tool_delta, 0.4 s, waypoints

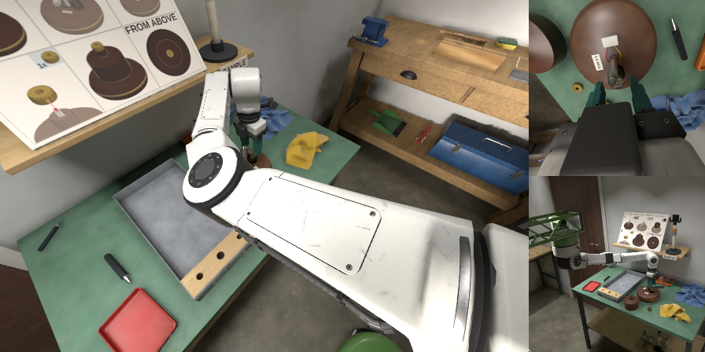R -44 507 499, 0 100 0, -74 0 67, 47. Base. Head -40 53. Camera 633, 0 80 60, 100 0 0

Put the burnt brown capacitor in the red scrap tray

R501500530500500500500
